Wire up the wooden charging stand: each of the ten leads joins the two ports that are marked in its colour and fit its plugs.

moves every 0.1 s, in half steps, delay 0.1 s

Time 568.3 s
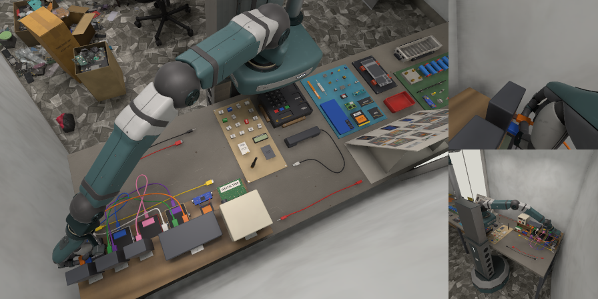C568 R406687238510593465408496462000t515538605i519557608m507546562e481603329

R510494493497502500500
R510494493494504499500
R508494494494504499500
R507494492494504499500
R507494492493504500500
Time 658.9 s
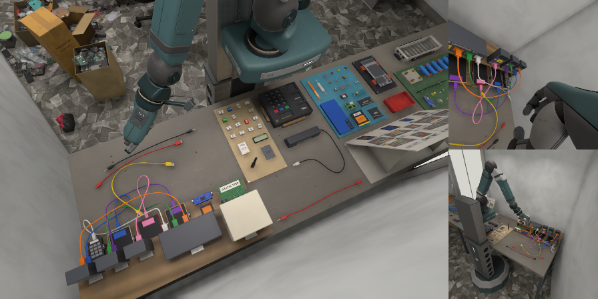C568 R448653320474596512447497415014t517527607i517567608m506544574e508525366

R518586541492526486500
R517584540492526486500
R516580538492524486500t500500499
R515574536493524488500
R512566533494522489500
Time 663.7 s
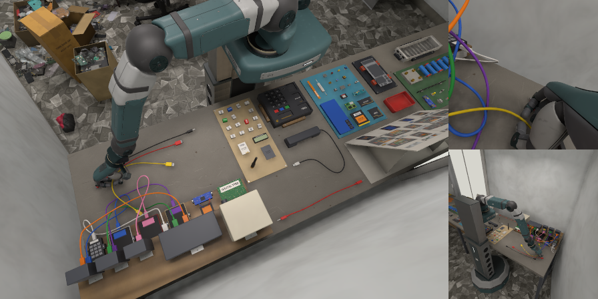C568 R402722302505597474402500480000t518536606i519557608m506543574e465596347

Rt500497500i501495499
Ri501495499
Ri501495499
Ri501495499
Rt500503499i500498498
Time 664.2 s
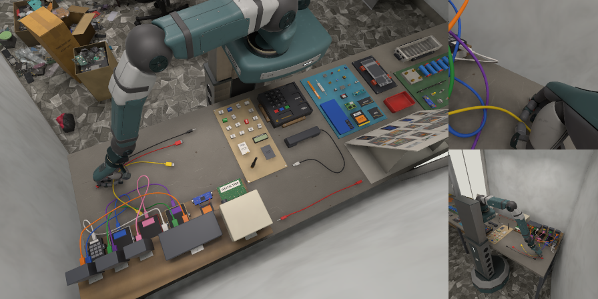C568 R402722302505597474402500480000t518533607i520550608m506543574e465596347

Rt501508497i501494496m500500497
Rt501513494i502491493
Ri502490493m500500497
Rt501511495m500500497
Rm500500497
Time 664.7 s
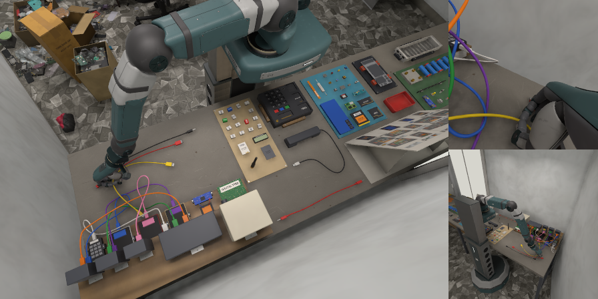C568 R402722302505597474402500480000t519537605i520549607m506543571e465596347

Ri502491494m500500497
Rt500510495m500500497
Rm500500497
Rm500500497
R500498500m500500497
R495490506500502500500m500500497
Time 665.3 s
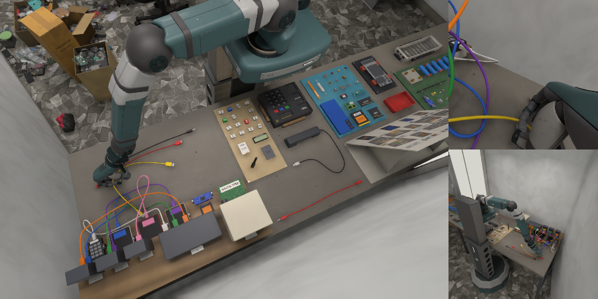C568 R402722302505597474402500480000t519538605i520549607m506544566e465596347

R491482514497506500500m500501498
R491476524494510499500m500501498
R492474533494512499500
R494480542494514499500
R494486549494516499500
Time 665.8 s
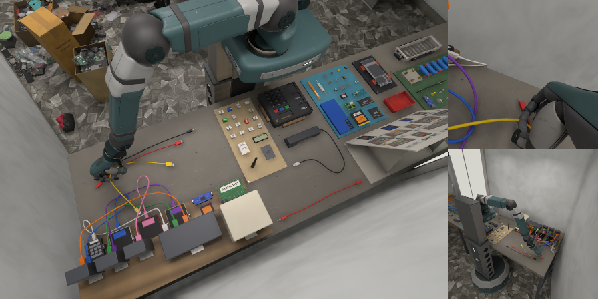C568 R399716308503596471401500488000t519538605i520549607m506545563e464590351

R497496552494516499500
R501500554493516500500
R504506555493516500500
R506508555494516499500
R512508553494514499500
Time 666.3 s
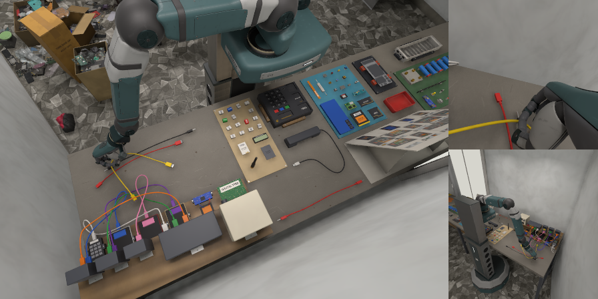C568 R399716322499593464400500503000t519538605i520549607m506545563e461587358

R516506551493514500500
R516506548493514500500
R516506545496512501500
R515504536496510501500
R512502526496508501500
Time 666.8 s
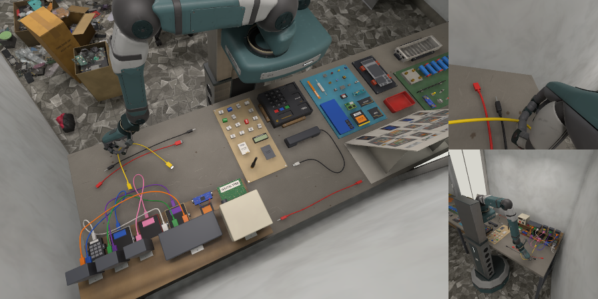C568 R403718335494591460401500516000t519538605i520549607m506545563e459586363

R508502514
hold
hold
hold
hold
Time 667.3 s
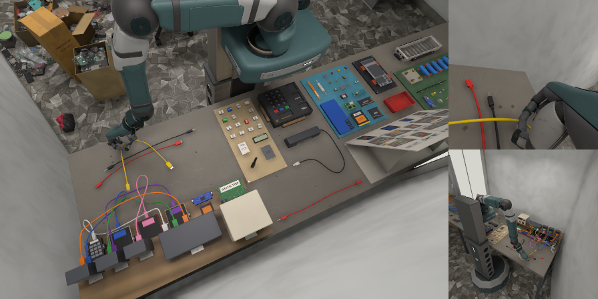C568 R405718337492591459402500519000t519538605i520549607m506545563e459586364

R492502509500502500500
R483506518500504500500
R481508522500506500500
R483510520500506500500
R484512519500504500500
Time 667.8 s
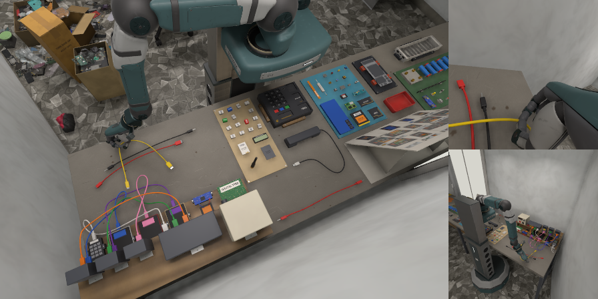C568 R401719341491591459402500522000t519538605i520549607m506545563e457589366

R483512518500504500500
R488506511
hold
hold
hold
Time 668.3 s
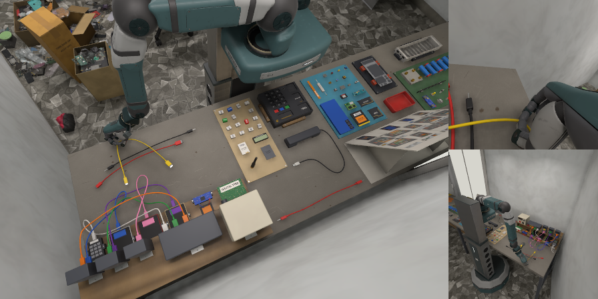C568 R399721343490591459403500524000t519538605i520549607m506545563e457590368

Rt500508496i502493495m500500501
Rt500501499i500502499m500499505
Rt499494501i498512501m500499510
Rt499491502i498516501m500500507
Rt500490503i498515501m500500504
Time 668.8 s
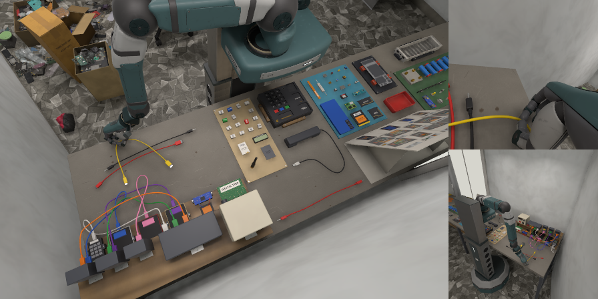C568 R399721343490591459403500524000t518535605i519555607m507543569e457590368

Rt500494500i499508500m500500502
Rt500498499i500502500m500500502
Ri500499500m500500503
hold
hold
R500488497500498500500
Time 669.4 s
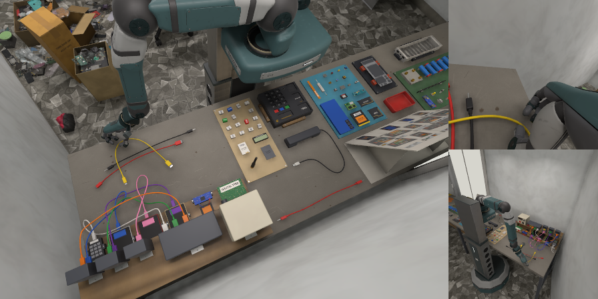C568 R399721343490591459403500524011t518529606i517565608m507544574e457590368

R502464493503496500500
R510454477504492499500
R520460453504486499500
R528474434506480498500
R533488420506478498500
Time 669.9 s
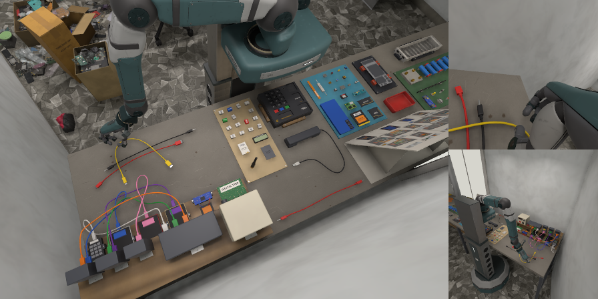C568 R402713336494592461401500516011t518529606i517565608m507544574e460581363

R534496419504478499500
R534498422506478501500
R530498430504480499500
R526498441503484500500
R517500460500490500500
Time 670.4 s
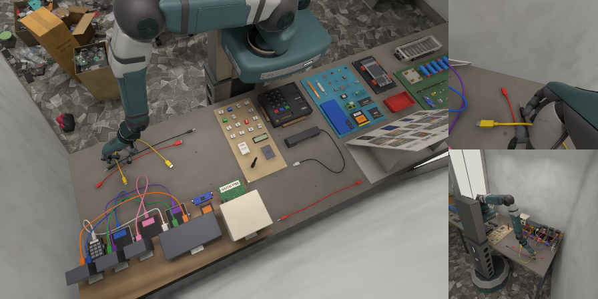C568 R410712317501594466400500496011t518529606i517565608m507544574e465580352

R508500481500496500500
hold
hold
hold
R500506490506492501500
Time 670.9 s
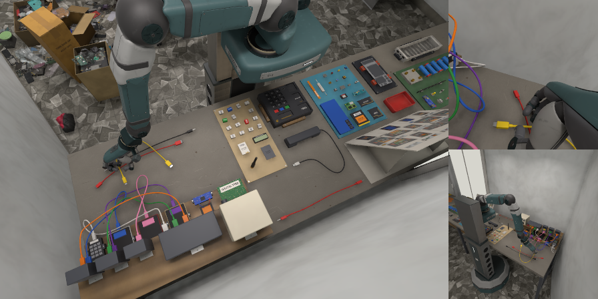C568 R412712313502594466400500493011t518529606i517565608m507544574e466580351

R498514481511484502500
R498518477514482502500
R498522477514480502500
R499528478512482503500
R500534483510486503500
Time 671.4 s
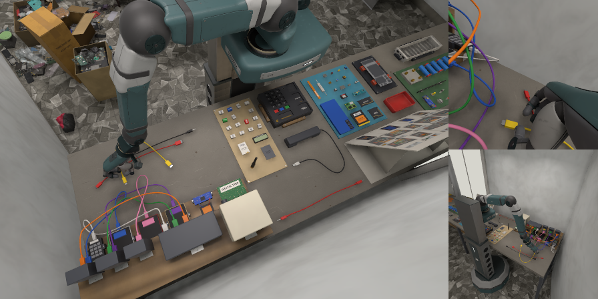C568 R412717308505597478403500477011t518529606i517565608m507544574e466586348

R501534492
R500526497
R500512500500500500500
R500504500
hold
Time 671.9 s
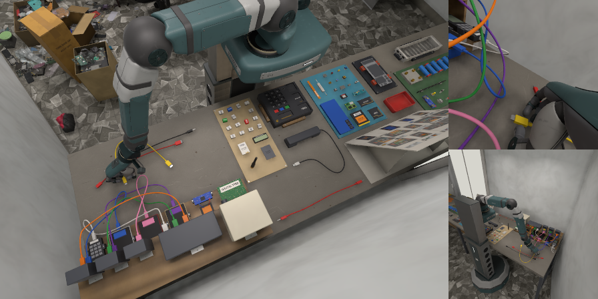C568 R412723307506598480404500473011t518529606i517565608m507544574e466591347

hold
R500498500t500505500i501495500
R500496500
Ri501495500
R500500500500502500500i500495500
R500500500492510499500i500495500
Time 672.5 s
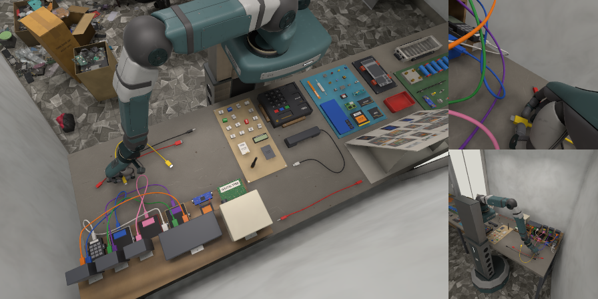C568 R412723307506598480404500474003t518533606i518560608m507544574e466591347

R500500500485518496500t500501500i500495500
R497502500479524496500t500498500i500499499
R497502500478526497500t500501499i500498498m500500498
R499502498476524498500t501502498m500500497
R499502498474524499500t501504499i501497499
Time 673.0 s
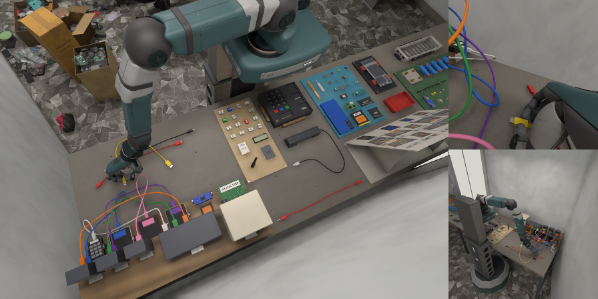C568 R411723306502592461400500495003t518533606i518557607m507544573e465593347

R497502500474524499500m500500497
R497502500474522502500t500503499m500500497
R499502498472520503500i500496499m500500497
R499502498472520503500t500504499m500500497
R498502497474516505500m500500497
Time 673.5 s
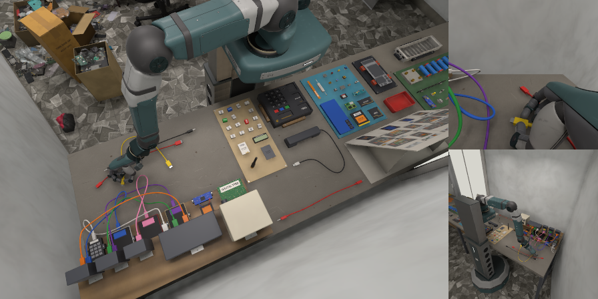C568 R410722305491579440401500515002t518534606i518557608m507544568e465598347

R498504497478512504500
R499504498496502501500t500503498m500500497
R497504500513492498500
R497506500520488497500
R500506500519488496500
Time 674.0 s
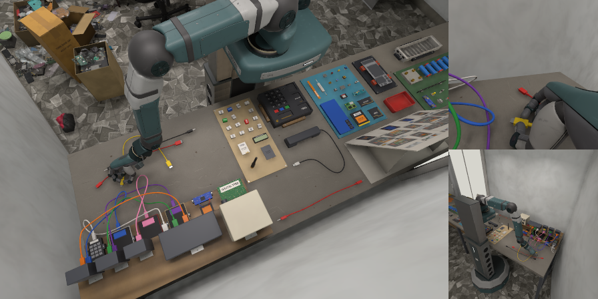C568 R409723304490579439401500515002t519534606i518557608m507544564e465599347

R500506500513492498500
hold
hold
Rt499506497i501495497m500501501
Rt499513493i502488493
Rt501520488i504482488
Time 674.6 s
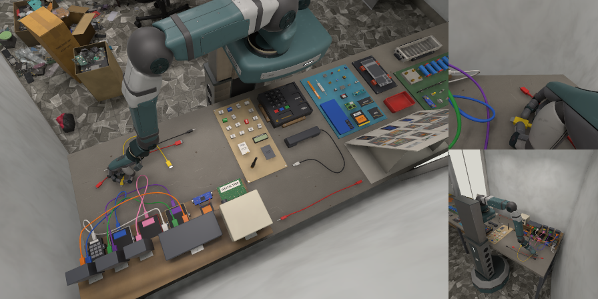C568 R410723305493582443401500512002t519534606i520556608m507544565e465598347

R500500500t501522486i503480486m500500499
R498476504t501523486i500479485
R496446508500502500500m500500498
R493416508500502500500t504523485i504478484
R498402507502500499500
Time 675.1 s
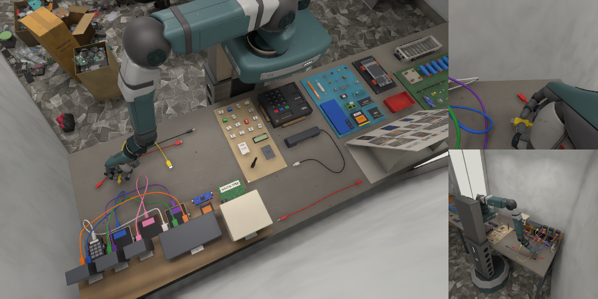C568 R408712306492582443401500513001t516535607i519557609m507545563e465588349

R506396498504496499500
R515398486506492501500
R526408465506488501500
R539424446507484500500
R549446428507480500500
